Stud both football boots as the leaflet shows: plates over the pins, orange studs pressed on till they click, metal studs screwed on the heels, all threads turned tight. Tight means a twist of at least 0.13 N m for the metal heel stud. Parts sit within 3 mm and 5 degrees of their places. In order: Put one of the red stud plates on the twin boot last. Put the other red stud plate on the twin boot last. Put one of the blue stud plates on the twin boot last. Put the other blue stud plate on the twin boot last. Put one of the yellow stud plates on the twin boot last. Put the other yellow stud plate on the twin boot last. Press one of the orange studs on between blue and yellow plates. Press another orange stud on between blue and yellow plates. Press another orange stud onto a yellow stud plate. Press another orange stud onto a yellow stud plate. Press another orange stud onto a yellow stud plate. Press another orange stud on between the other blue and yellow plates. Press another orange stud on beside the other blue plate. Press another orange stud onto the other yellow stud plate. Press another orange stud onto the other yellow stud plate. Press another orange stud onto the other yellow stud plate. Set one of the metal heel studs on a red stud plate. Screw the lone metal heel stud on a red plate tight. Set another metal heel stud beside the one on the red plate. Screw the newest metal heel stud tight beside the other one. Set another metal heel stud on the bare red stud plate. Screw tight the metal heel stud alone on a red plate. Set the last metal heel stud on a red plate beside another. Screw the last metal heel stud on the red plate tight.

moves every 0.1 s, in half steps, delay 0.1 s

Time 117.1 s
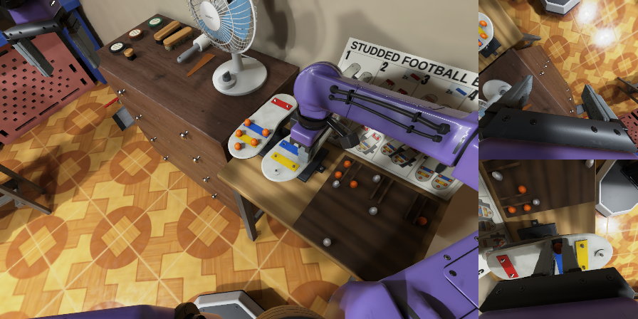C556 R526631338500600500436500423018e571558269 L404568360500600500401500489094e383507279

hold
hold
R500496500500500500510
hold
hold
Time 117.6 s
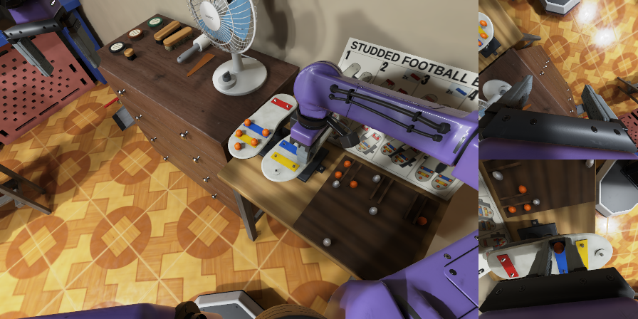C556 R526630338500600500436500423028e571558269 L404568360500600500401500489094e383507279

hold
R500490500
R500474500
R504452498
R514434497
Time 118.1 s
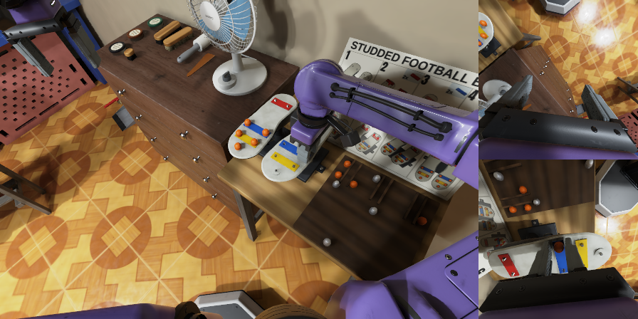C556 R526628338500600500436500423028e571557269 L404568360500600500401500489094e383507279

R539444495500500500503
R571478491
R597520487
R609554486
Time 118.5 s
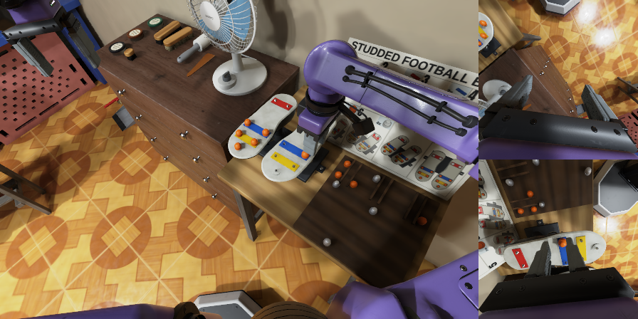C556 R532621337500600500436500423031e573557263 L403568360500600500401500489094e383507279

R609576486
R603588486
R595596487
R587604489
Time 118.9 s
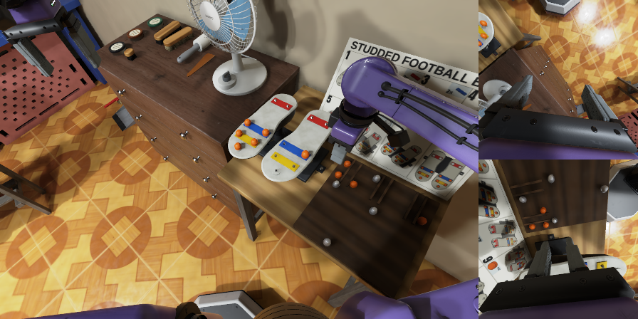C556 R549632335500600500436500423031e575560257 L404568360500600500401500489094e383507279

R573598492
R555584492
R537574495
R524578498
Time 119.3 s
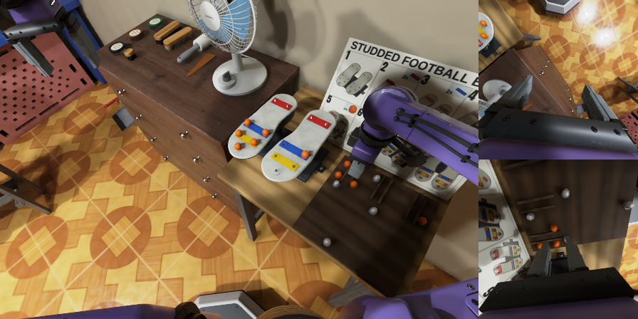C556 R560646334500600499436499423031e575561257 L404568360500600500401500489094e383507279

R516570497
R510548499
hold
R502508500
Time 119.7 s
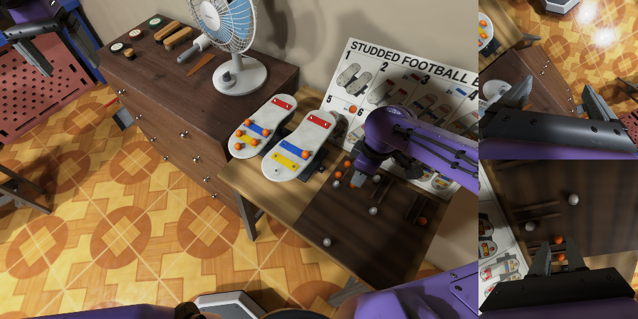C556 R563657333500600500436500423031e574562261 L404568360500600500401500489094e383507279

hold
hold
R500512500
R500526500
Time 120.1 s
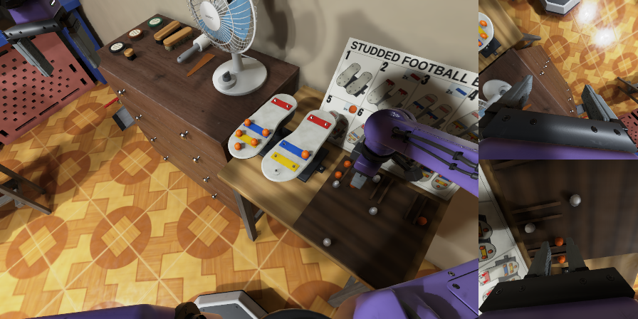C556 R563658333500600500436500423031e574562261 L404568360500600500401500489094e383507279

R500538500
R500542500
R500536500
R500530500
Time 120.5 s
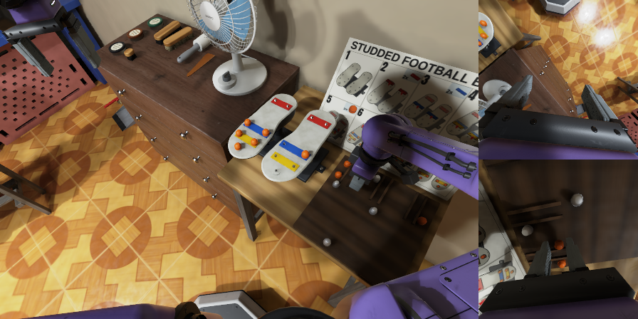C556 R563664333500600500436500423031e572562264 L404568360500600500401500489094e383507279

R500518500
hold
hold
R500500498500500500469
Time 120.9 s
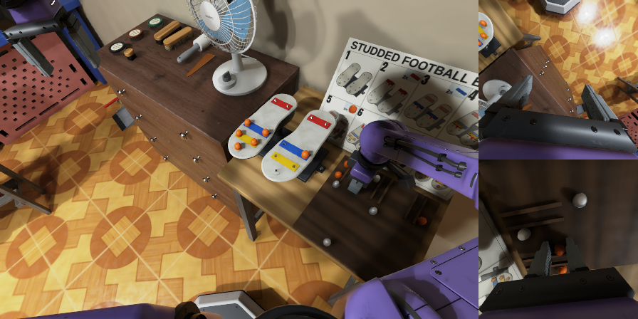C556 R563667333500600500436500423031e572563266 L404568360500600500401500489094e383507279

hold
hold
hold
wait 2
R498484500
